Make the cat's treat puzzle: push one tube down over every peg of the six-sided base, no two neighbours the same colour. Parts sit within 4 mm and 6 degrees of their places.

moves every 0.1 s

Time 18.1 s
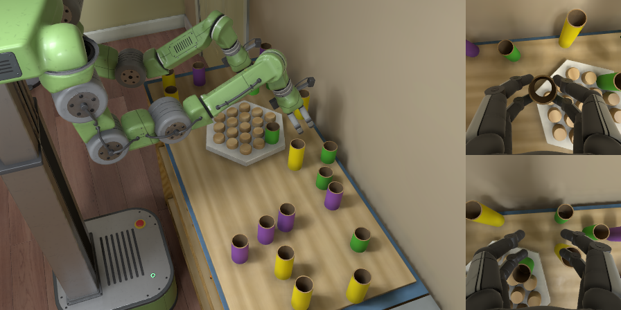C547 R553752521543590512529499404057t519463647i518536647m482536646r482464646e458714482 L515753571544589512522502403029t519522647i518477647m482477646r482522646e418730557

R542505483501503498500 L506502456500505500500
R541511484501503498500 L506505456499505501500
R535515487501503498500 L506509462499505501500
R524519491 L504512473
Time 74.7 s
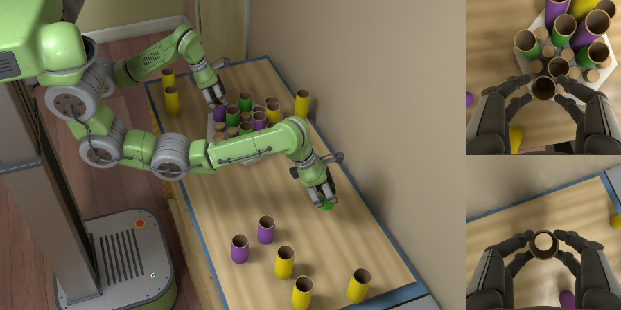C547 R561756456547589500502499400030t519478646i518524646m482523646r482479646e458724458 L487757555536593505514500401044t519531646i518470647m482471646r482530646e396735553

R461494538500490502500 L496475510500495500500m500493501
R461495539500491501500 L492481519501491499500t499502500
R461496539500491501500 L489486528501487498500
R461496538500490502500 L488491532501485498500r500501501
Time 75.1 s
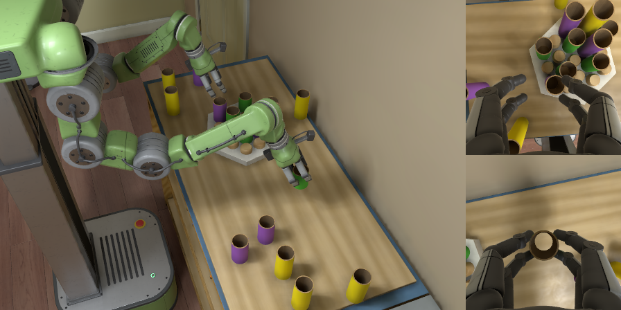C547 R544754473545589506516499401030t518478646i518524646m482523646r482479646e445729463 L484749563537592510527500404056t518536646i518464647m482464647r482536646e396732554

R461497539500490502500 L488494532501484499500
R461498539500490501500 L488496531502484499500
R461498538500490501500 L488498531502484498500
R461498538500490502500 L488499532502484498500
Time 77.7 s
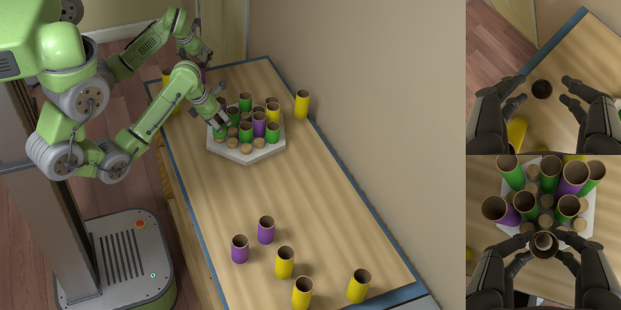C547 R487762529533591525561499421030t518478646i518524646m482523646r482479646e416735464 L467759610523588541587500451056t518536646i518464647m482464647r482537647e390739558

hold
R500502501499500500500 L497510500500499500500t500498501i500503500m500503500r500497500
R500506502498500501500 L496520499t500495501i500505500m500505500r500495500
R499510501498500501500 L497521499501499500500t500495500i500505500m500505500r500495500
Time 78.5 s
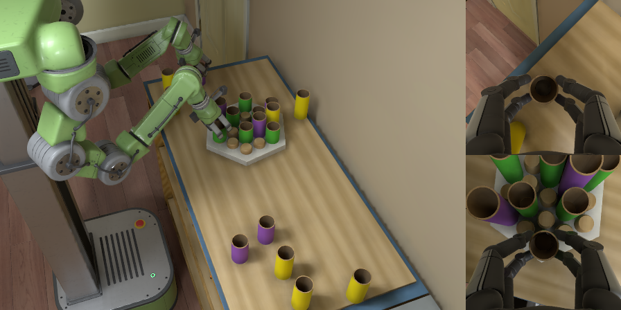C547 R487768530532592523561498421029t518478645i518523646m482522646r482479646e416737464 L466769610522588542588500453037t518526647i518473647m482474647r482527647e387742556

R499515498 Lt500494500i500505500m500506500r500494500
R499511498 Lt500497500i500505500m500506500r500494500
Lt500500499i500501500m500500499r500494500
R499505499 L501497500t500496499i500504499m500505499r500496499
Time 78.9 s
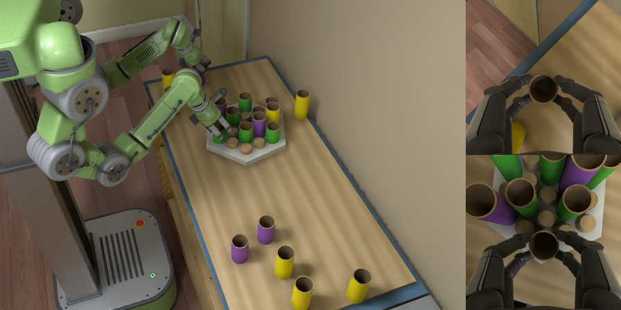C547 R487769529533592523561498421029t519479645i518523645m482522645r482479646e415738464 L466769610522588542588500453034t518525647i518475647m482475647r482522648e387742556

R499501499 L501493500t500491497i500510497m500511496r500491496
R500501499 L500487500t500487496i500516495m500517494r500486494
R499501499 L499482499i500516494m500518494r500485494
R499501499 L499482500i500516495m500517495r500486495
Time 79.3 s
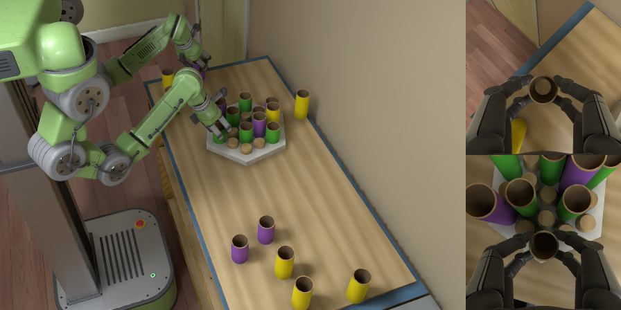C547 R487769530532592523561498421029t519478645i518523645m482522645r482479646e416737464 L467763610522588542588500453030t518522646i518477646m482477646r482521646e388741557

L499487499m500516495
L499493499i500514496
hold
hold
Rt500506499i500491498m500491498r500510497 L500496499
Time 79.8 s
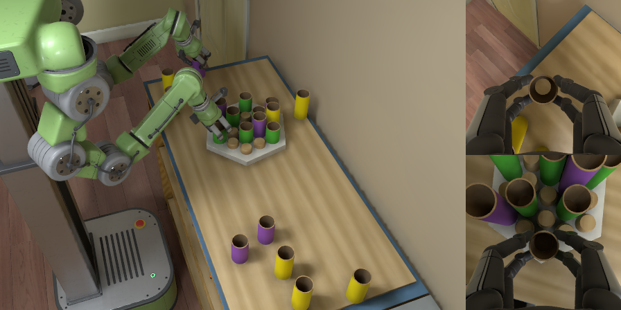C547 R487769530532592523561498421029t518478645i518523645m482522645r482479646e416737464 L467761610522588542588500453030t518522646i518477646m482477646r482521646e389739557

R499500499t500502499i500497499m500497499r500503499 L501492498500501500500
R499499499t500499500i500501500m500501500r500499500 L505487493500503500500
R499499499t500499500i500501500m500501500r500499500 L509484486500505500500
R499496499t500498500i500501500m500501500r500498500 L513482480500507500500
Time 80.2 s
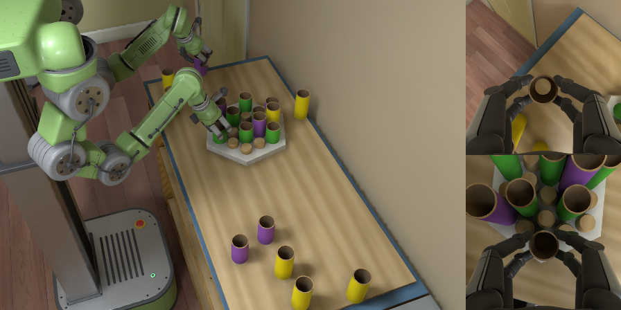C547 R487769530532592522561498421032t519477646i518525646m482524646r482477646e416737464 L469756607524588541586500449030t518522646i518477646m482477646r482521646e391737558

R499492499t500498500i500502500m500502500r500498500 L516482476499509501500
R499481499t500494500i500506500m500506500r500493500 L519483473499511501500
R500473498t500488500i500512500m500512500r500486500 L520485472500511500500
R505472494500503500500t500490501i500509501m500510501r500489501 L520486471499511500500
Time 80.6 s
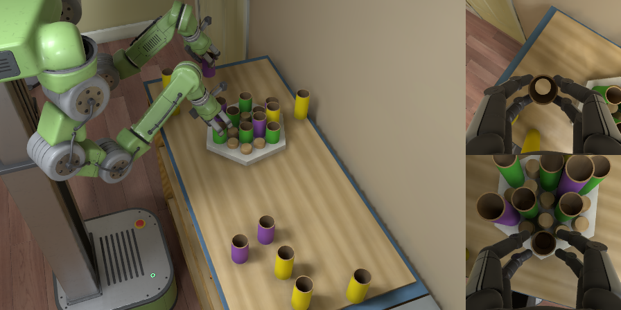C547 R487762529532592523561498421045t519470646i518531646m482530646r482470646e417735465 L478749596529589536577501437030t518522646i518477646m482477646r482521646e396734557

R511476487500507500500 L520487472499511500500
R519482477500512499500i500501500r500498500 L520488472499511500500
R525486468500516499500 L520490471499511501500
R526489464500517499500 L520490471499511500500
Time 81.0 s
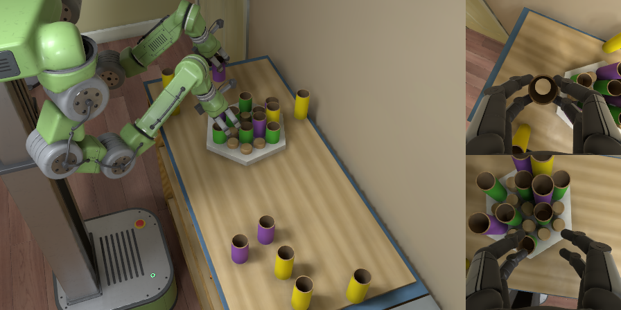C547 R496754520536592517547498412056t519464647i518536646m482536647r482464647e420732466 L487744583533589530566501425030t518522646i518477646m482477646r482521646e403730556

R525491463500518498500 L521491471499511500500
R523493462500518498500 L521492471500511500500
R522494462500518498500 L521492471500511500500
R520496461499518498500 L520494471499512500500
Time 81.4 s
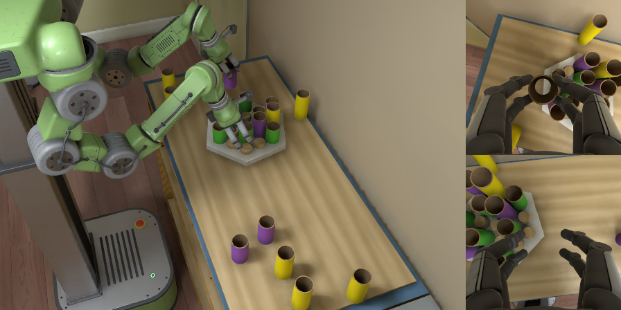C547 R506751505541591509525498403056t519464647i518536646m482536647r482464646e422731466 L496741572536590525554501416030t518522646i518477646m482477646r482521646e410727554

R518497461499518499500 L520496471499512500500
R517497460500518499500 L520499472499511500500
R515497460500518498500 L519502474499510500500
R513498459499518498500 L513506480499508500500
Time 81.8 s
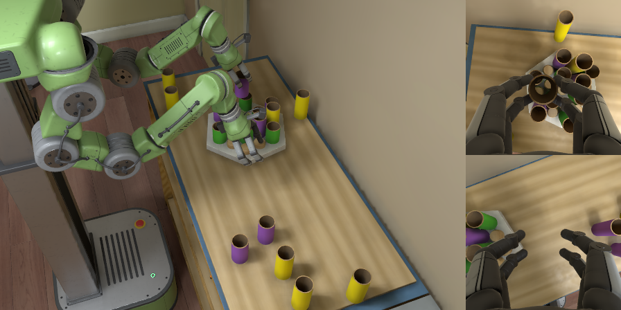C547 R515749485543590496494498400056t519464647i518536646m482536647r482464646e425731465 L507740558539590517538501407030t518522646i518477646m482477646r482521646e417724551

R511499458500518498500 L507509488499505500500
R509499458500518498500 L503511495
R508500458499518499500 L500510499
R507502457499518499500 L498507501
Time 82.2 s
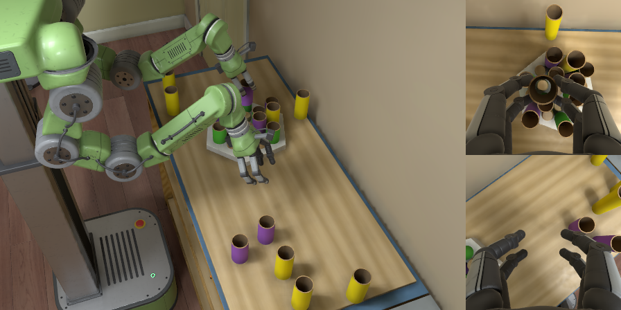C547 R520749466542589484467499406056t519464647i518536646m482536647r482464646e427731463 L509745554540591514533500406030t518522646i518477646m482477646r482521646e417726550

R505503456500518498500 L498504501
R503505456500518498500 L499501500
R501507457499517499500
R500511464499514499500
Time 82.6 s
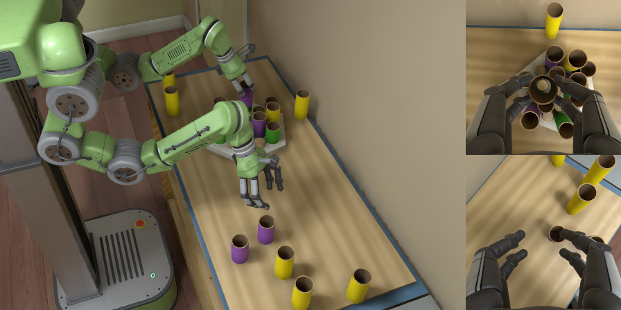C547 R522752446538589474443500418056t519464647i518536646m482536647r482464646e430732460 L509746554540591514533500406030t518522646i518477646m482477646r482521646e417727550

R499514474500510499500
R498514486500506499500
R499511496
R499506501499500500500
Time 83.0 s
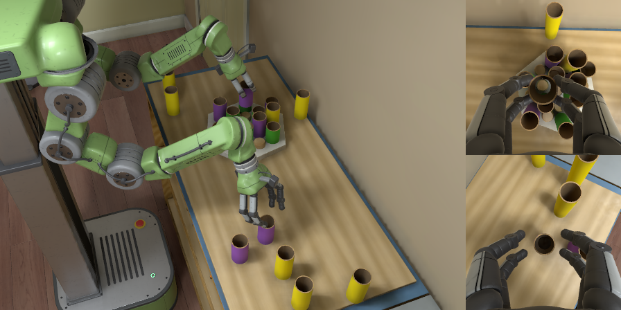C547 R522758438536588470435501424056t519464647i518536646m482536647r482464646e429735459 L509746554540591514533500406030t518522646i518477646m482477646r482521646e417727550

R499503501
R499501501
hold
hold
hold
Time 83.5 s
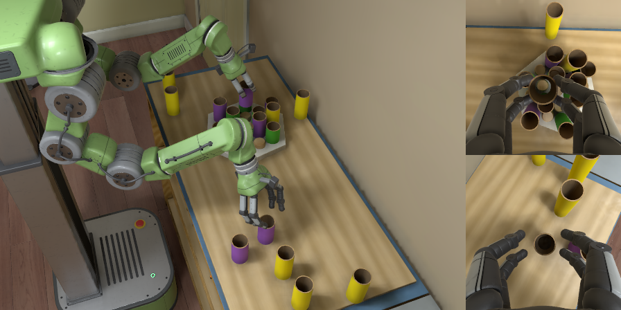C547 R522759438536588469435500424056t519464647i518536646m482536647r482464646e429735459 L509746554540591514533500406030t518522646i518477646m482477646r482521646e417727550

hold
hold
R498499501 L498500501
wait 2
L499499501
hold
R499501500t500503500i500497500m500497500r500503500
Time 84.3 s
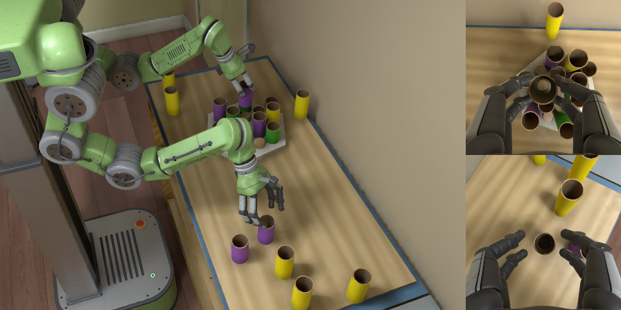C547 R522759439536588469435500424056t519464647i518536646m482536647r482464646e429735459 L509746555540591514533500406030t518522646i518477646m482477646r482521646e417727550

R498509500t500505500i500495500m500495500r500505500 L500502500501500499500
R498518499t500505500m500495500 L500506500
R498520499t500505500i500495500m500495500r500505500 L499513500
R499516500t500505500i500495500m500495500r500505500 L499520500
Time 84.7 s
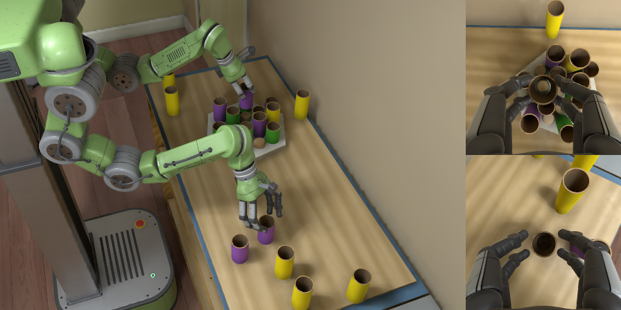C547 R522766438536588469435500424046t519469647i518531646m482531647r482468646e427737459 L509749555540590515534501406030t518522646i518477646m482477646r482521646e416729550

R499510500t500505500i500495500m500495500r500505500 L499523500
R499506500t500505500i500495500m500495500r500505500 L499522501
Rt500505500i500495500m500495500r500505500 L499518501
Rt500505500i500495500m500495500r500505500 L499515501
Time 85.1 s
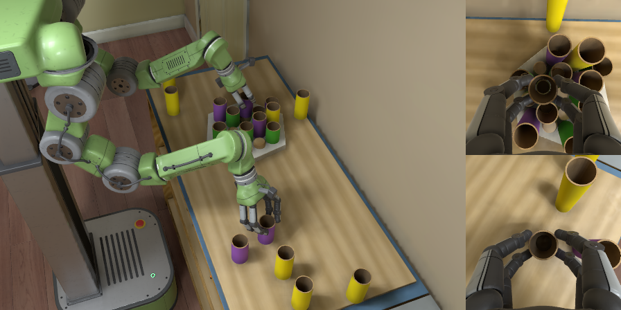C547 R522769438536588470435500424034t519476647i518525646m482525647r482474646e426739459 L509759555540590515533501406030t518522646i518477646m482477646r482521646e413733551

Rt500503500i500495500m500495500r500505500 L498513500
Rt500503499i500496499m500496499r500503499 L498513500
R499497501t500507497i500491497m500490496r500509497 L498516500
R499493501t500511496i500485495m500485494r500515495 L498516501
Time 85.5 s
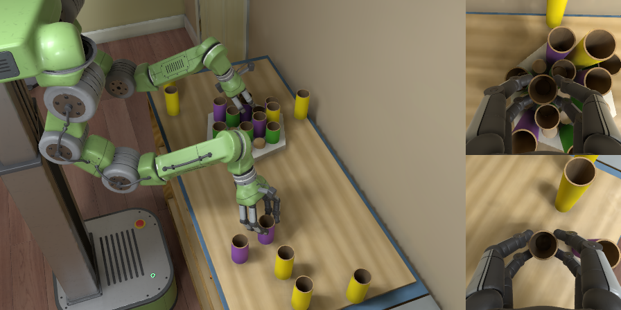C547 R521769438536588470435500424030t519478647i518524647m482523647r482476646e426738459 L509764554541590515534501406030t519522646i518476646m482478646r482521646e412735551

R500487501i500485495m500485495 L498512501
R500482501 Li501515496m501515496r501486496
R500483501 L499505501
R500487500 L499501501
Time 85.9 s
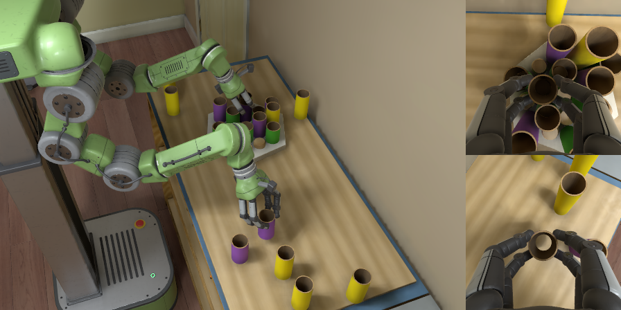C547 R521762438536588470435500424028t519478646i518523646m482522646r482477646e428736459 L509764554541590515533501406029t519522646i518477646m482478646r482521646e411735551

R500493500 L500501501
hold
L499501501
hold
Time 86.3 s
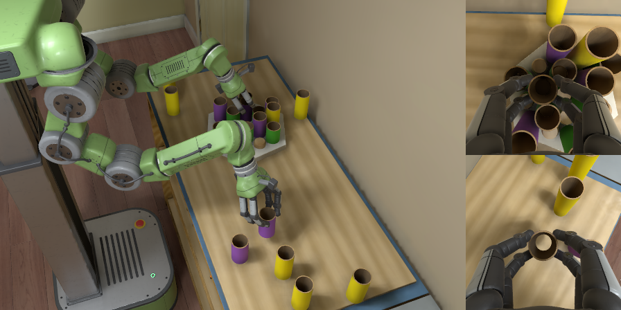C547 R522761438536588470435500424028t519478646i518523646m482522646r482477646e428736459 L509764554541590515533501406029t519522646i518477646m482477646r482521646e412735551

R499498501 Lt500492498i501511497m501512497r501489497
R499495503 Lt500497499i500504499m500504499r500496499
R499491507500498500500 L498500501t500501500i500499500m500499500r500501500
R500487516500494500500 Lt500501500i500499500m500499500r500501500
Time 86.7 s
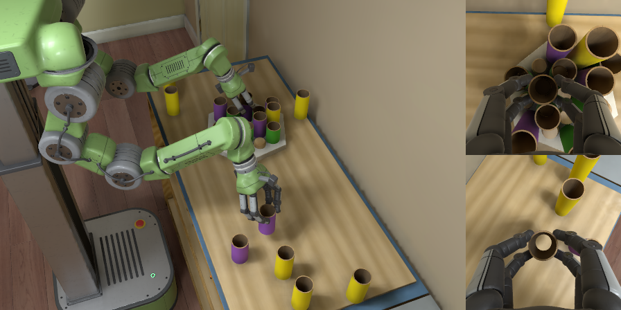C547 R522758440536588470437500422028t519478646i518523646m482522646r482477646e429735459 L509764555541590515533501406032t519524646i518475646m482476646r482522646e412735551

R500484525500491500500 L499499500t500501500i500498500m500498500r500502500
R499483533500489501500 L499496500t500502500i500498500m500498500r500502500
R499483538500487501500 L499492501t500506500i500495500m500494500r500507500
R498485540500485500500 L499482501t500511500i500489500m500489500r500512500
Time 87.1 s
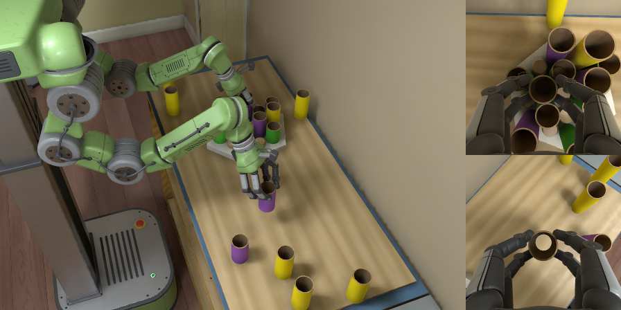C547 R522751455540588477452499412028t519478646i518523646m482522646r482477646e429732462 L509762555540590515533501406041t519528647i518471647m482472647r482527647e412734551

R497487540500485500500 L497473501i500491500r500511500
R496489540501486501500 L492471503500497500500
R495489540501485501500 L485475507500494500500
R494490541500485500500 L475480514500489500500
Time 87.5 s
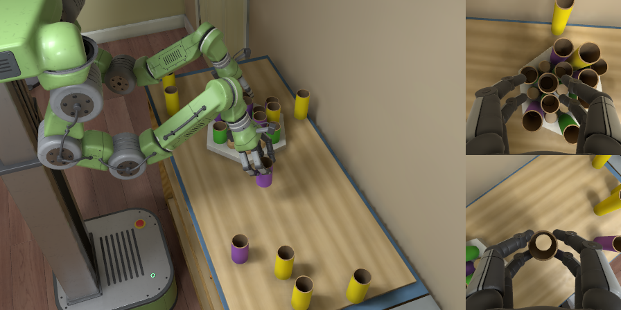C547 R520746473544589487473499404028t519478646i518523646m482522646r482477646e429730464 L505750557540590518539501408056t519536646i518464646m482464646r482536646e413731551

R493490540500485500500 L465484520501485500500
R491491540501485500500 L461488523501483500500
R490492539501486500500 L460491523501482500500
R490493539500486501500 L461494523501482500500
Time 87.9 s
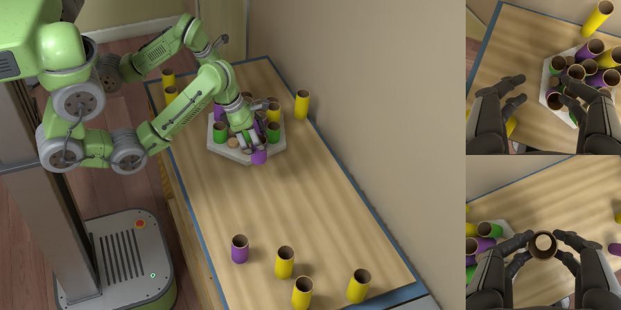C547 R517743491545589496495498400028t519478646i518523646m482522646r482477646e428729467 L488745567535589528561501421056t519536646i518464646m482464646r482536646e402730552

R490493539500485501500 L461495523501482500500
R488493538501485501500 L461497523501482500500
R487494537501485501500 L461498523501482500500
R486495538500485500500 L460499523501482500500
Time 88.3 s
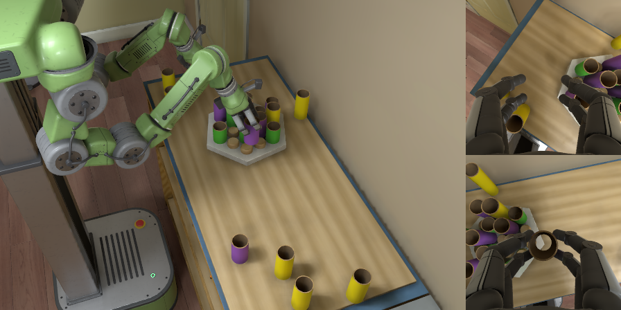C547 R512740509544590506518498402028t519478646i518523646m482522646r482477646e429727470 L471744577527589537580500440056t519536646i518464646m482464646r482536646e391731553

R485495538500485500500 L460500523500482500500
R484497537501485500500 L461502523501482500500
R483498536501485501500 L461504523501482500500
R482500536500486501500 L460506523501482500500
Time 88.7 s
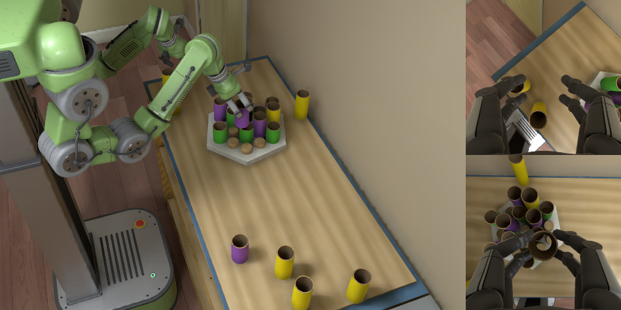C547 R504739526541590516539498408028t519478646i518523646m482522646r482477646e429726474 L453745587518588543593499463056t519536646i518464646m482464646r482536646e379731553

R482502534500487500500 L462509522501483500500
R485507526501489500500 L469513518501486501500
R490510517501492500500 L478517513501489501500
R495512508 L488516506
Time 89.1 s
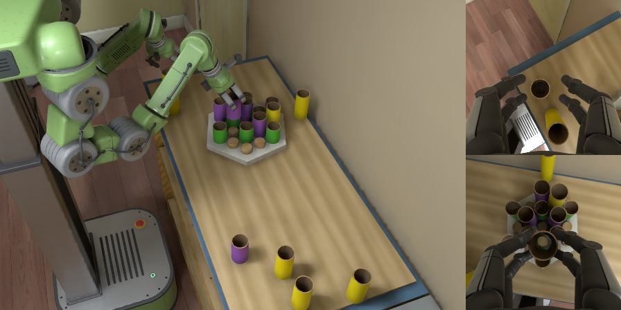C547 R499743536538590521552498415028t519478646i518523646m482522646r482477646e429727477 L442751594509588546598500481056t519536646i518464646m482464646r482536646e371733551

R498510502 L496511501500498500500
R499507499 L499507499
R499504498 L499504500
hold
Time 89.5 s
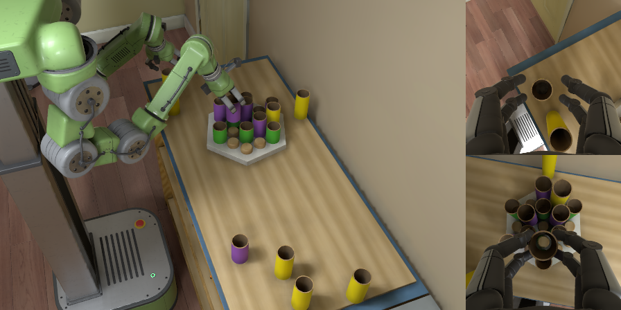C547 R499746536538590522552498415028t519478646i518523646m482522646r482477646e428728476 L441754595509588546598500482056t519536646i518464646m482464646r482536646e369735551

L499500499
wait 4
L499500499
R500500499t499509497m500487496r500515495 L499500498
hold
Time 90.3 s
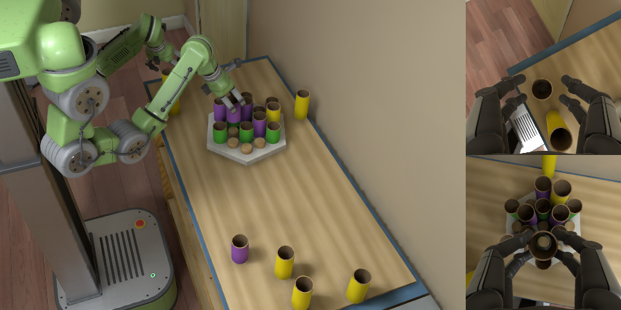C547 R499746536538590522552499414028t519478646i518523646m482522646r482477646e428729476 L441754594509588546598500482056t519536646i518464646m482464646r482536646e369735551

R499499499
hold
R499499499
R499501499 L499505500t500495500i500505500m500505500r500495500
R498504499501500501500 L498514499
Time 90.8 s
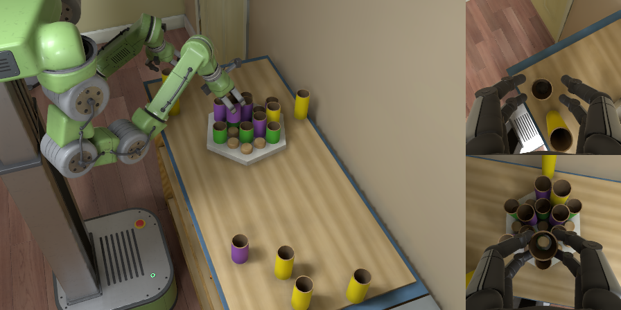C547 R499746536538590522552499414028t518478646i518523646m482522646r482477646e428729476 L441755594509588546598500482054t519535647i518465646m482465646r482535647e369736551

R498510500 L497519499t500495500i500505500m500505500r500495500
R499517500 L498518499500500500500t500495500i500505500m500505500r500495500
R499522500 L499514500t500495500i500505500m500505500r500495500
R499523499 L499509500t500495500i500505500m500505500r500495500
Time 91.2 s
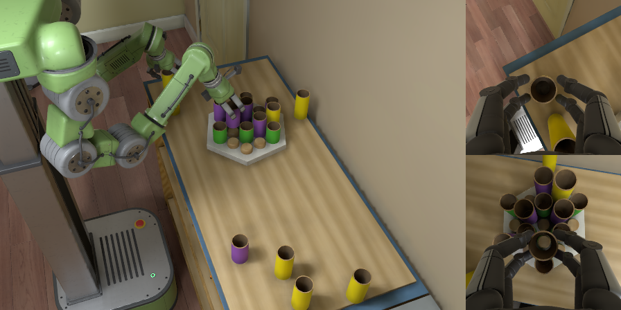C547 R499754536537590522552500414028t518478646i518523646m482522646r482477646e426732474 L441763594509588546598500482040t519528647i518471647m482471647r482529647e367739550

R499520499 L499504499t500495500i500505500m500505500r500495500
R499516499 Lt500495500i500505500m500505500r500495500
R499513499 Lt500495500i500505500m500505500r500495500
R499513499 Lt500501500i500505500m500499500r500495500
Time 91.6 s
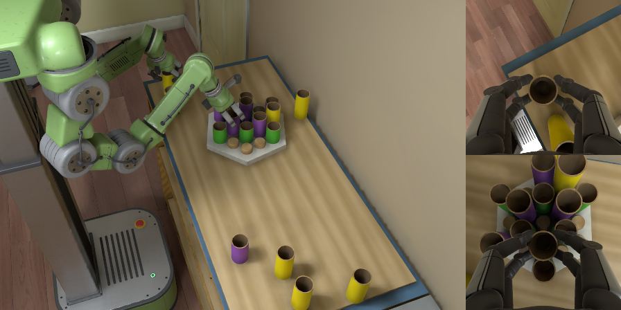C547 R499761536537590522552500414028t518478646i518523646m482522646r482477646e424735473 L441764594509588546598500482031t519523647i518476647m482475647r482524647e366740550

R498513499 L499498500t500496499i500505499m500506499r500495499
R498515499 L500496500t500492497i500510496m500512496r500490496
R498513499 L500490500t500488496i500515495m500517495r500485495
R498511499 L500484499
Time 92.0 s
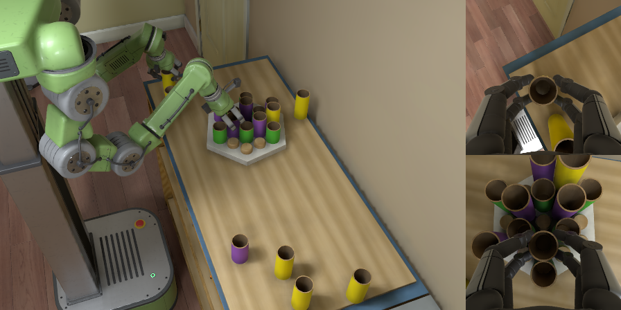C547 R499764536538589523552500414028t518479646i518523646m482523646r482477645e423736472 L440762594509588546598500482028t519522646i518478646m482476646r482522646e367739551

R498508499 L500483499
R499503499m500486496r500513496 L500486500i500513496
R499501499 L501490500
L500495500
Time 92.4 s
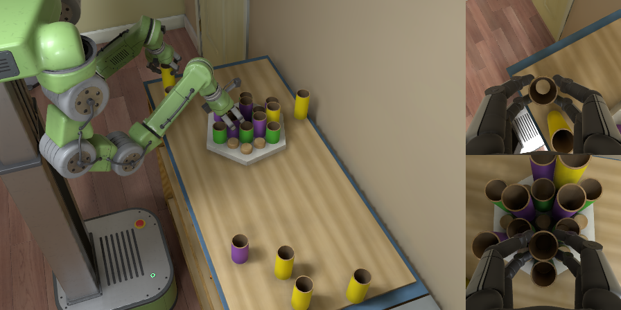C547 R499764536538590522552500414028t518479646i518523646m482523646r482477645e424736472 L441756594509588546598500482028t519522646i518478646m482477646r482522646e368736551

hold
hold
hold
R500501500t500505498i500493498m500493498r500507498 L501496499
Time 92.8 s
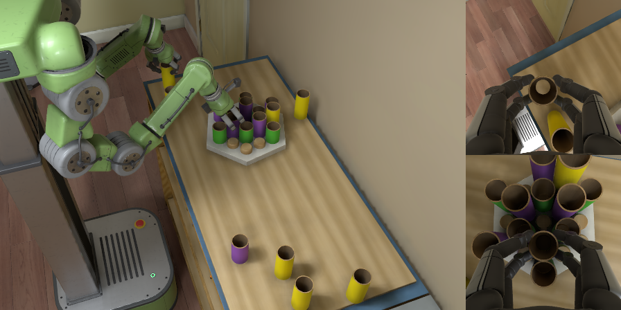C547 R498764536538590522552500414028t518479646i518523646m482523646r482477645e424736472 L441755594509588546598500482028t519522646i518478646m482477646r482522646e368736551

R500500500t500499500i500499500m500499500r500501500 L503491498500502500500
Ri500501500m500501500r500499500 L508486494500505501500
R499499499t500499500i500501500m500501500r500499500 L513483491500508501500
R499496499t500498500i500502500m500502500r500498500 L518482489500511500500
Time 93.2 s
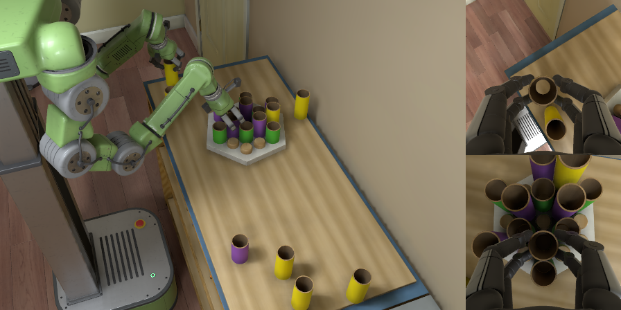C547 R498764536537590522552500414032t519476646i518525646m482525646r482475646e424736472 L445749591512588545596501473027t519522646i518478646m482477646r482522646e371733552

R500492500t500498500i500502500m500503500r500498500 L521482487500513500500
R500481500t500490500i500509500m500509500r500491500 L522483486500513500500
R500472498t500489500i500510500m500511500r500489500 L522485486499513500500
R504472490500501500500m500508500r500492500 L522486486499514500500
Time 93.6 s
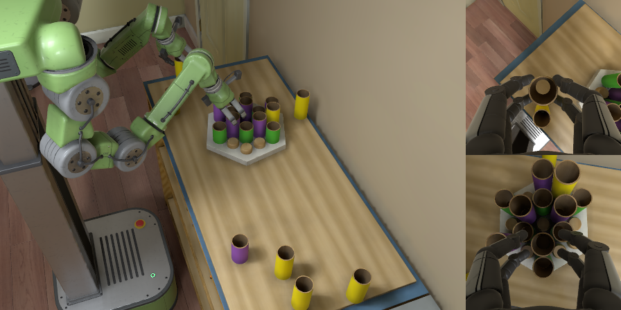C547 R499755535538590522552500414051t519466646i518533646m482534646r482466646e425733473 L456743586520589541589501454027t519522646i518478646m482477646r482522646e378729553

R510477481500502500500 L522487486500514500500
R517483468500504500500r500498501 L522488486500513500500
R523487457500505500500t500499501i500501501r500499501 L522489486499513500500
R524490452500506500500 L522489486499514500500
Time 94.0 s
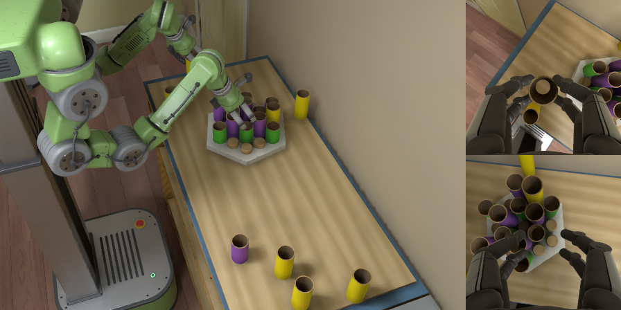C547 R508748520539590521546500411056t519464647i518536647m482536646r482463647e427730471 L466738580527589536578502437027t519522646i518478646m482477646r482522646e386727554

R523491451500507499500 L522489486500514500500
R522493451499506499500 L522491486500514500500
R520495451499506499500 L522491486499514500500
R519496450500507499500 L522491487499513500500
